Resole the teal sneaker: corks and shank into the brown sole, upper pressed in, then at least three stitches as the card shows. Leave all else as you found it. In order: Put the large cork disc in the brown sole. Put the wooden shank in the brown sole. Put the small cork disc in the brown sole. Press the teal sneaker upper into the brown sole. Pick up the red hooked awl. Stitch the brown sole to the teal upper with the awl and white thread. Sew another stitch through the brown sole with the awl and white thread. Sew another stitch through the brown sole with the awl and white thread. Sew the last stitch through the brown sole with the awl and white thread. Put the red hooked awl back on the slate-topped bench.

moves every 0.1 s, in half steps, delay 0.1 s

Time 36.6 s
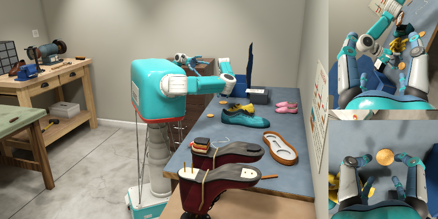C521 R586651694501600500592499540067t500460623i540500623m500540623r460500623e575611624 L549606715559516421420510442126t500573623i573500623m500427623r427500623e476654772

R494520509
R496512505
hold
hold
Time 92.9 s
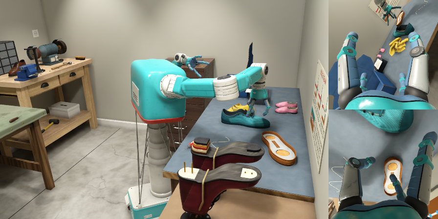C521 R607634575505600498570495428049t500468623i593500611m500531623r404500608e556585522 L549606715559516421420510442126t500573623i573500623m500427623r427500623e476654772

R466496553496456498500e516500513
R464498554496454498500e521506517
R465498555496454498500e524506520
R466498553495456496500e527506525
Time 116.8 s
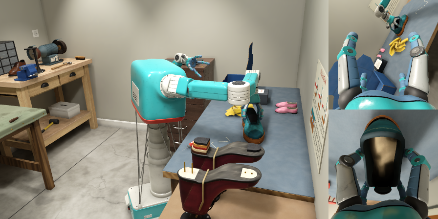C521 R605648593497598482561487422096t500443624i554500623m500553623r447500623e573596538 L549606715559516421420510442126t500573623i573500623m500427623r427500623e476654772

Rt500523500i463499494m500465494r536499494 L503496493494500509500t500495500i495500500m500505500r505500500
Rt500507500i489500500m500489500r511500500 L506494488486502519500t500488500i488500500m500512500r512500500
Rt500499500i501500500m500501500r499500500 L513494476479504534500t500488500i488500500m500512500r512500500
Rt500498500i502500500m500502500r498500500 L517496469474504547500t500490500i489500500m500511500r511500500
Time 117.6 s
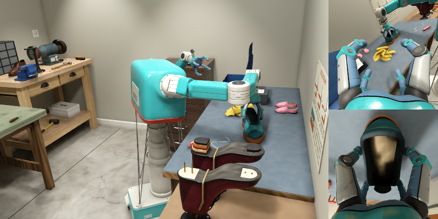C521 R605647593497598482561487422107t500438624i559500623m500558623r441500623e573596538 L555606704547522414428453449093t500555624i551500623m500449623r449500623e487648774

R498424501t500491499i511500500m500513500r488500500 L516496453479500565500t500493500i489500500m500511500r511500500
R499414503500498500500t500497500m500505500e497448507 L513498452483498567500t500492500i488500500m500512500r512500500e554472490
R499426506503482498500e495450503 L513500452486494568500t500491500i488500500m500512500r512500500
R497448507507464495500r501500500 L512500450488492567500t500492500i495500500m500505500r505500500
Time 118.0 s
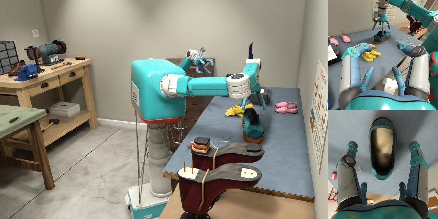C521 R605631593498598482563487423126t500426623i573500623m500573623r427500623e573589539 L558606694534530411462418458072t500547624i538500624m500462624r462500624e499642773

R497466509509454496500t500501500 L509500450491492567500t500489500i495500500m500505500r505500500
R498470511509450496500 L508500451493490568500t500497499i494500498m500506498r506500498
R499472513509448496500 L506504452498488567500t500486496i476500492m500524492r524500492
R499472513509448496500 L506506452502484567500t500495500i499500500m500501500r501500500
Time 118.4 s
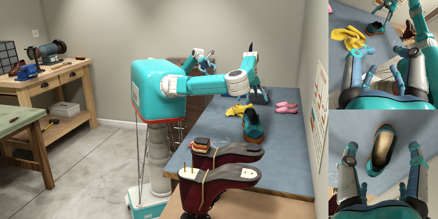C521 R605624596507599489585489449126t500427623i573500623m500573623r428500623e571584538 L560607683523539411510408462054t500537623i530500623m500470623r470500623e510634770

R499474513509448496500 L505506455504482565500t500487497i487500496m500513496r513500496
R497478514509448496500 L504506456505478564500t500501501i511500503m500489503r489500503
R497482514507448493500 L502508457509476562500
R498486511504448488500 L503510459510474561500t500505502
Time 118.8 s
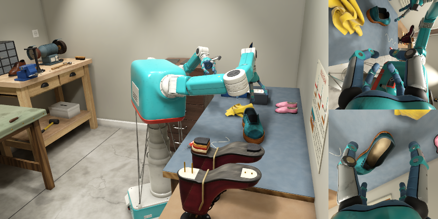C521 R605619599512599500598488484126t500428623i573500623m500573623r427500623e569584536 L561609674513552415557426464039t500528622i524500621m500476621r476500621e519626766

R498488511503448486500 L503510462515470560500
R496490512503450486500 L501512463515466557500
R496490512503450486500 L501512466516464555500
R498490511501448484500 L500514468519462552500
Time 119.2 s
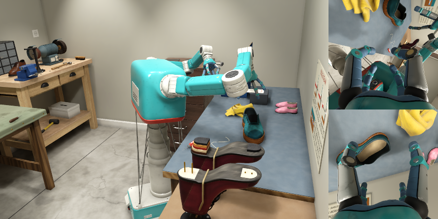C521 R605617602521597508595477522126t500428623i573500623m500573623r427500623e567584533 L562613666506565424589462475050t500532623i531500623m500469623r469500623e528616761

R499492513501448484500 L502514472521458551500
R497492514503450486500 L503514473521454548500e527464465
R497492514499450484500 L503514476523450545500e525466463
R498494511496452481500 L502516479524448542500
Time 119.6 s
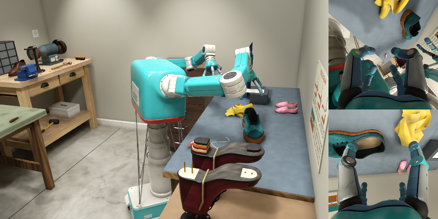C521 R606616605527594519577467555126t500428623i573500623m500573623r427500623e565584531 L563617660502577437600500503050t500532623i532500623m500468623r468500623e534608754

R498496511497452478500 L506516484523446537500
R497496514496452476500 L507514485525444533500
R497496514495454475500 L508512490525440529500
R498498511495454475500 L508512494525438526500
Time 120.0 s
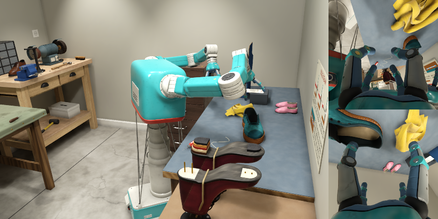C521 R606615608535590526546459579126t500428623i573500623m500573623r427500623e563585529 L564621657502589454587521545050t500532623i532500623m500468623r468500623e538599746

R496498512493452476500 L511512498525434522500
R497498514494454477500 L513510498524434517500
R498498511495460479500 L513506501522436514500
R498498508496468483500 L512504504518440509500
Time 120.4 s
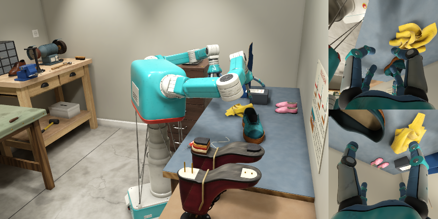C521 R606615611541584535509458590126t500428623i573500623m500573623r427500623e560585526 L567624657506596473552520583050t500532623i532500623m500468623r468500623e541591739

R498496504498480489500 L509502503513452505500
L508500504508468502500
L502498503504484499500
hold
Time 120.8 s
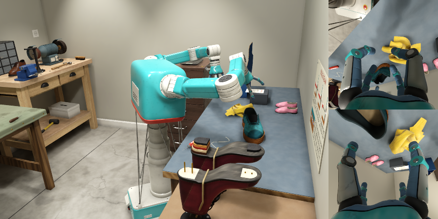C521 R606615612542582539495459591126t500428623i573500623m500573623r427500623e559585525 L570625659509598485523513596050t500532623i532500623m500468623r468500623e542586734

hold
R500498500
hold
hold
L496496498
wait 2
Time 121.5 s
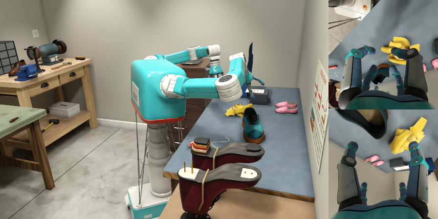C521 R606615612542582539495459591126t500428623i573500623m500573623r427500623e559586525 L569625659510598485522513597050t500532623i532500623m500468623r468500623e542586734

hold
B500500498
B500500493
B501500484
L497496499 B502500475
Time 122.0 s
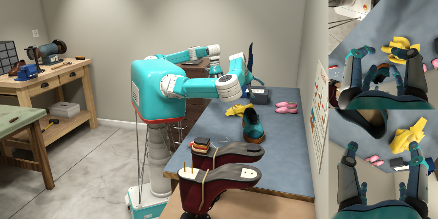C521 R606615612542582539496459591126t500428623i573500623m500573623r427500623e558586525 L569625658510598485523513597050t500532623i532500623m500468623r468500623e542586734

R496496498 L498496497 B502499467
B502498461
R499498498 B503496455
R501498497 B504495450
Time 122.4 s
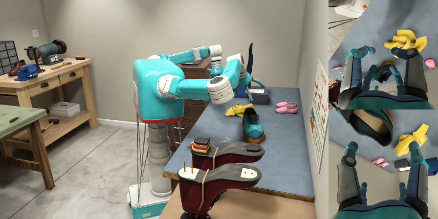C521 R602615601545582535504459591126t500428623i573500623m500573623r427500623e547585519 L570624650508598484532512594050t500532623i532500623m500468623r468500623e551586728

B504494445
B504492441
B505489437
L501498497 B504487435
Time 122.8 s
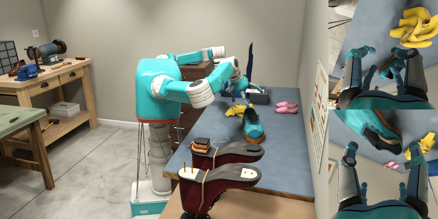C521 R594615581551582526520459589126t500428623i573500623m500573623r427500623e525585510 L571624635505598483548512587050t500532623i532500623m500468623r468500623e566585715

B504485436
B503482433
R498498497 B503479431
B503476433
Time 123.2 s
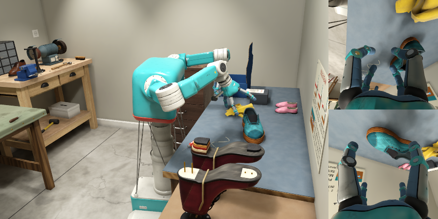C521 R579615557555582513541459582126t500428623i573500623m500573623r427500623e495585504 L569624615501598482567512573050t500532623i532500623m500468623r468500623e583585694

L498498501500502500500 B504473434
B503470438
B503467439
B503464443
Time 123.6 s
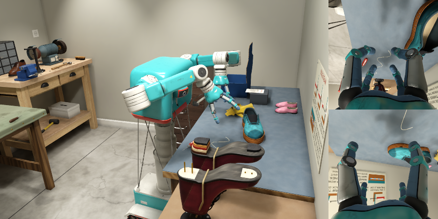C521 R556615536557582499560459569126t500428623i573500623m500573623r427500623e462585507 L562624595496598483584513553050t500532623i532500623m500468623r468500623e595586668

B504461446
L502498499 B504459447
B506456449
B508454450
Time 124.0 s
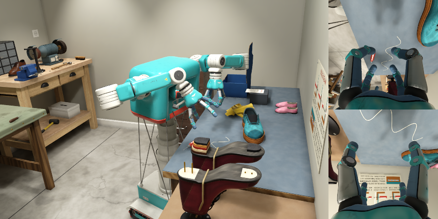C521 R534615524556582487573459554126t500427623i573500623m500573623r427500623e435585516 L552624580493598484593512534050t500532623i532500623m500468623r468500623e600586645

R499498498 B510452454
B510450466
R503498501 B509449475
L500498500500498500500 B509447483
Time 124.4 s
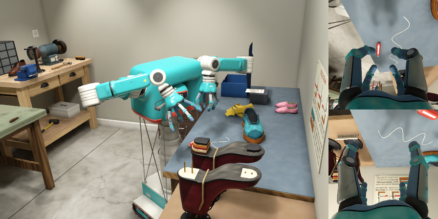C521 R512615517552582477582459539126t500428623i573500623m500573623r427500623e414585527 L541624569490598485598512516050t500532623i532500623m500468623r468500623e600586623

L500498500 B507446490
B506445497
B505444501
B504443508
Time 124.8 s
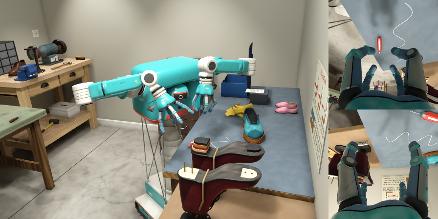C521 R504616514550582472585459532126t500427623i573500623m500573623r427500623e406585533 L537625563489598486599513508050t500532623i532500623m500468623r468500623e600585612

R501498502
hold
R498496501
hold
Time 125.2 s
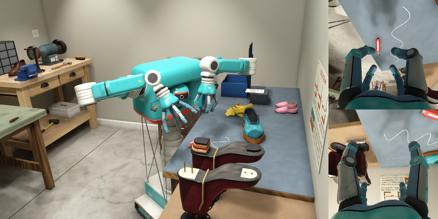C521 R509615515551582474584459535126t500427623i573500623m500573623r427500623e410586529 L540625564489598486599513512050t500532623i532500623m500468623r468500623e601585616

hold
hold
hold
L499496503
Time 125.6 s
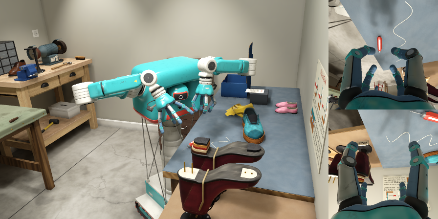C521 R504615514550582472585459532126t500427623i573500623m500573623r427500623e407585533 L537624563489598486599512508050t500532623i532500623m500468623r468500623e600585612

hold
B500500499
R497496502i502500499r498500499
R494498499i509500496r491500496 L494498499
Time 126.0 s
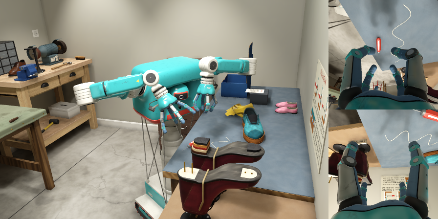C521 R506615514550582473585459534126t500428623i573500623m500573623r427500623e409585531 L539624564489598486599512510050t500532623i532500623m500468623r468500623e601585614

R499496503i513500493r486500493 L501496502
R506498501i517500489r484500491
R504498499i513500491r486500490
Ri511500492r490500492
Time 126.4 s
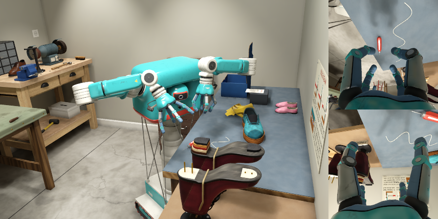C521 R505615514550582473585459533126t500428623i585500617m500573623r415500617e407585532 L538624563489598486599513509050t500532623i532500623m500468623r468500623e600585613

Ri507500495r493500494
hold
R498498501t500502500m500498500 Lt500499500i499500500m500501500r501500500
Rt500510500m500490500 L492510498t500497499i495500499m500505499r505500499
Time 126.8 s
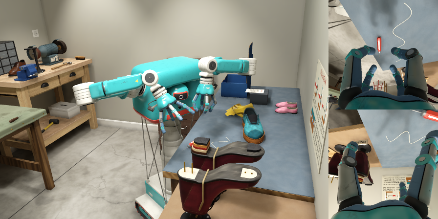C521 R506615514550582473585459533126t500428623i596500609m500573623r405500609e408586531 L538624563489598486599512509050t500532623i532500623m500468623r468500623e600585613

Rt500512500m500488500 L481526496t500499500i499500500m500501500r501500500
Rt500511500m500490500 L471544493500502500500
R498498501t500508500m500490500 L466556489500504500500
Rt500506500m500490500 L470564492
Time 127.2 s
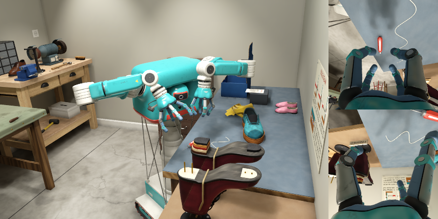C521 R505615514550582473585459533108t500440623i595500610m500561624r404500609e408586531 L534630562489598486599512509047t500530623i530500623m500470623r470500623e598588612

Rt500505500m500490500 L477568494
Rt500505500m500490500 L485562496
R498496501t500506500m500489499 L491552497
Rt500507500m500489496 L494530499
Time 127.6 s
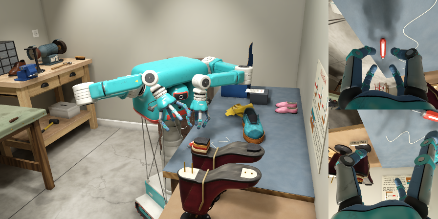C521 R505615514550582473585459533089t500447623i595500610m500550624r404500608e408586531 L529645560489598487599512507048t500531623i530500623m500470623r470500623e595596609

Rt500508500m500489492
Rt500508499m500487489 L498498501
Rt500507496m500489491
Rt500509493m500489495
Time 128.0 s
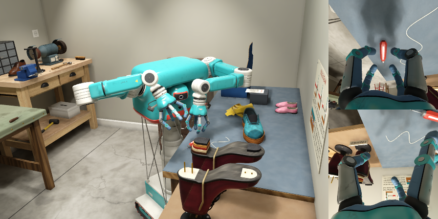C521 R505615514550582473585459533065t500456623i595500610m500535616r404500608e408585532 L529649560489598487599513507048t500531623i530500623m500470623r470500623e594598609

Rt500510490m500490498 L499498503
Rt500512491m500487499
Rt500509495m500488500
Rt500507498m500495500
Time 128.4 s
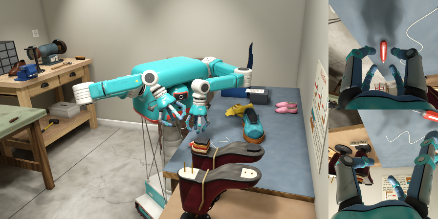C521 R505615514550582473585459533039t500469613i595500610m500522611r404500608e408585532 L528649560489598487599513507048t500531623i530500623m500470623r470500623e594598609

Rt500505500m500495500 L496508498
Rt500505500 L492522491
Rt500506500 L489536491502502499500
Rt500506500 L490544492
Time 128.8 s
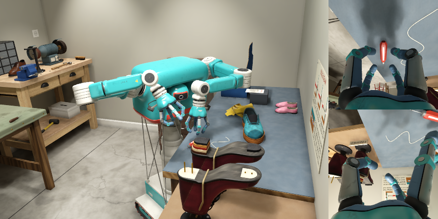C521 R505615514550582473585459533024t500477612i595500610m500514611r404500608e408585532 L528651559489598487599512508048t500531623i530500623m500470623r470500623e593600608

Rt500505500 L494542495
Rt500505500 L496532498
L498522501
Rt500504497i500500499m500493496r502500502 L499514503
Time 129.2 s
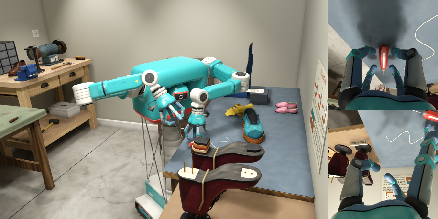C521 R505615514550582473585459533016t500483612i595500610m500513611r404500608e408585531 L526660558489599487599512507048t500531623i530500623m500470623r470500623e591605608

Rt500501499i501500499m500499499r499500500 L500506500
Rt500501500i503500498m500501500
Ri502500498m500503502 L498498501
Ri502500498
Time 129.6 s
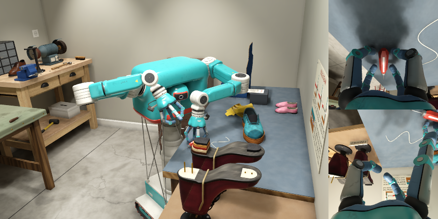C521 R505615514550582473585459533011t500486610i594500610m500511610r403500608e408585531 L526663558489599487599512507048t500531623i530500623m500470623r470500623e591606608

hold
hold
L498500501
L500502500
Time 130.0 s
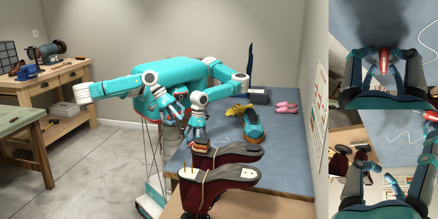C521 R505615514550582473585459533012t500487611i596500609m500512611r405500610e408585531 L526663558489599487599512507048t500531623i530500623m500470623r470500623e590606608

L500504500
hold
hold
L500498500t500496500i496500500m500504500r504500500
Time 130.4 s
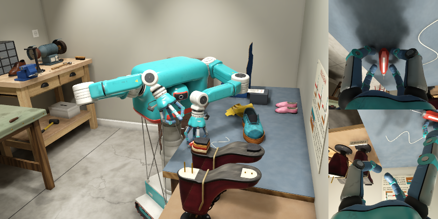C521 R505615514550582473585459533012t500487611i596500609m500513611r405500610e408585531 L526663558489599487599512507047t500530623i530500623m500470623r470500623e590606608

L498500501498500501500
Lt500496500i496500500m500504500r504500500
L499502503t500496500i496500500m500504500r504500500
Lt500496500i496500500m500504500r504500500
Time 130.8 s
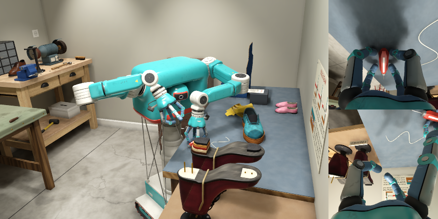C521 R505615514550582473585459533012t500487611i596500609m500513611r405500610e408585531 L526663558489599487599512507040t500527623i527500623m500473623r473500623e591606608

Lt500496500i496500500m500504500r504500500
L498502501t500496500i496500500m500505500r505500500
Lt500501500i501500500
Lm500505500r505500500
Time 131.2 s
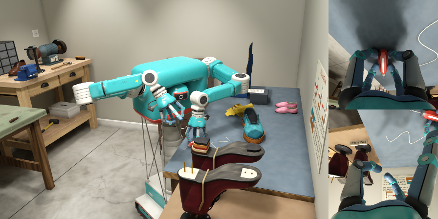C521 R505615514550582473585459533012t500487611i596500609m500513611r405500610e408585531 L526663558489598487599512507032t500523623i523500623m500478623r477500623e591606608

Lt500493498i490500497m500509496r509500496
Lt500480490i472500485m500526484r527500484
Lt500470481i460500470m500539469r539500469
L499502503t500470479i460500467m500540466r540500466
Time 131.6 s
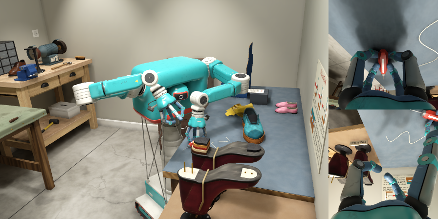C521 R505615514550582473585459533012t500487611i596500609m500513611r405500610e408585531 L526663558489598486599512507025t500519622i519500622m500481621r481500622e591606608

Li462500468m500539467
L502502503t500474481i463500469
L501496502502500499500
L499486503i464500470
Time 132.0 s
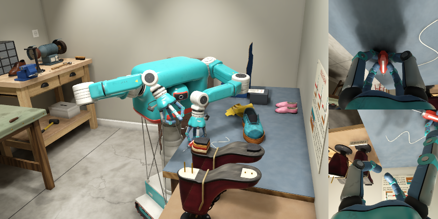C521 R505615514550582473585459533012t500487611i596500609m500513611r405500610e408585531 L526663558488598486599513507022t500517621i517500621m500482621r481500621e591606608

L498474501500500500500
L498464501t500480487i470500478m500534475r534500475
L500460500t500485492i476500484m499530481r530500481
L500462500m499530481
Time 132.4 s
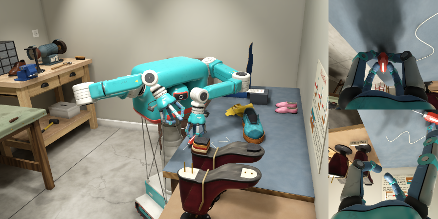C521 R505615514550582473585459533012t500487611i596500609m500513611r405500610e408585531 L526658558488598486599513507021t500516620i516500620m500481621r481500621e591604608

L498474501m499530480r530499480
Lt500484491i475499484m499531479
Li475499484m499531479r531499479
Li475499484m499531479r531499480
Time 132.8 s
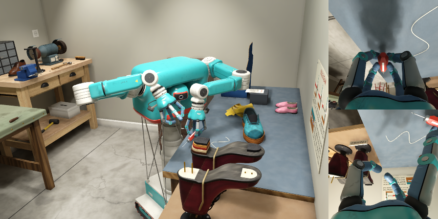C521 R505615514550582473585459533012t500487611i596500609m500513611r405500610e408585531 L526654558488598486599513507021t500516620i516500621m500481621r481500621e591601608

Lt500503503i491500500
Lt500510506r531500479
Lt500512506i491500500
Lt500510504i491500500
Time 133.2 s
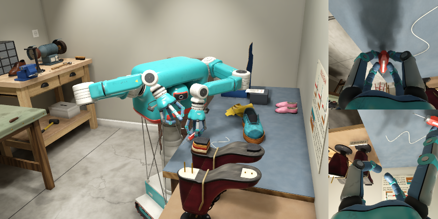C521 R505615514550582473585459533012t500487611i596500609m500513611r405500610e408585531 L526654558488598486599513507028t500523625i516500624m500482621r481500622e591601608

Lt500501501i490500499
Lt500494497i489500496m500529480
hold
hold
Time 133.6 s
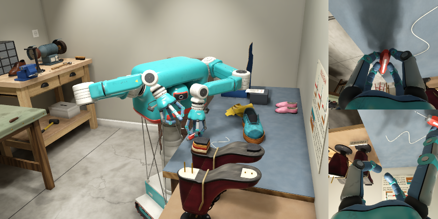C521 R505615514550582473585459533012t500487611i596500609m500513611r405500610e408585531 L526654558488598486599513507029t500526626i513500626m500483621r480500622e591601608

Lt500490495i506500499
Lt500486493i509500500
Lt500484491
Lt500487492i504500498r531500479
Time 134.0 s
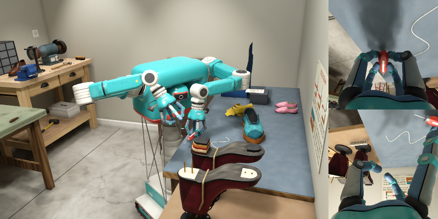C521 R505615514550582473585459533012t500487611i596500609m500513611r405500610e408585531 L526654558488598486599513507023t500518622i519500625m500481622r481500622e591601608

Lt500491496i496500497m500531478r529500480
Lt500496500i490500496m500533477r528500481 B500500501
B500500508
Lt500507504 B499500521
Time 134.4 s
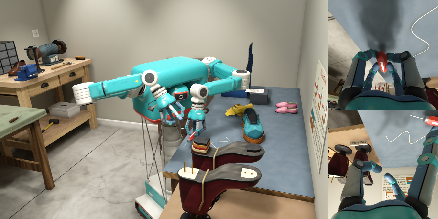C521 R505615514550582473585459533012t500487611i596500609m500513611r405500610e408585531 L526654558488598486599513507022t500515621i520500624m500481622r482500622e591601608

R501498502 L501498502t500511504i492500497 B498500537
Lt500513504i493500497 B497501550
R503498501 L501498502i496500498m500531478r530500480 B496503560
Lt500498499i498501499m499529479 B496504568
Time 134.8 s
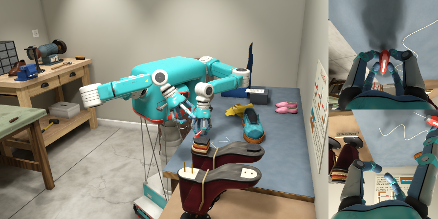C521 R519615516553582479581459543012t500487611i596500609m500513611r405500610e418586524 L535654562490598484598513518031t500527626i517500623m500483622r480500622e594601617

L501498502t500493498i499501500m499529480r531500479 B497506573
R501498502 B497508573
B497511571
Lt500492497 B497513564
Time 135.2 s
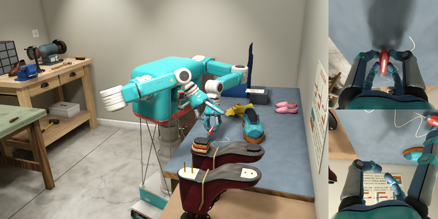C521 R544615523556582490570459558012t500487611i596500609m500513611r405500610e443586510 L550654571493598483592513537028t500524625i517500623m500483622r480500622e596601637

Lt500489495 B496515552
Lt500488494i497500499 B496518538
R494496499 Lt500489494 B496519526
Lm500530479r530500480 B496521510
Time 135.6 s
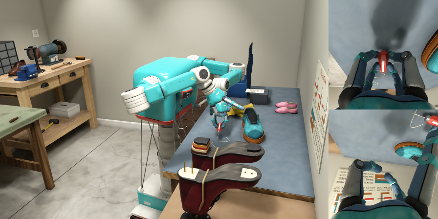C521 R561615531557582498561459568012t500487611i596500609m500513611r405500610e465586502 L560654579495598482585513550023t500519622i518500624m500482622r481500622e596601652

L497496499t500492497
hold
hold
hold
